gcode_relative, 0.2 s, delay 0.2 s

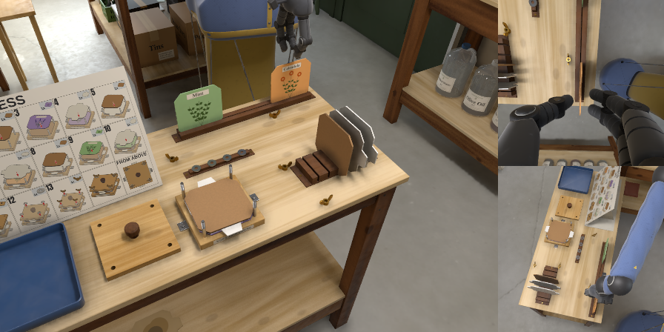R 550 29 1047, 0 0 -100, -97 -25 0, 26, tips 0 -25 177, 15 24 178, -15 24 178. Base. Camera 1572 -300 1626, -70 14 -70, 20 98 0

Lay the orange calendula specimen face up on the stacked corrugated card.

G91 G1 X0.3 Y0.4 Z-11.5 A0.0 B0.0 C0.0 S14.1
M100 (thumb) 0.0 1.1 0.0
M100 (index) 0.0 -1.2 0.0
M100 (middle) 0.0 -1.0 0.0
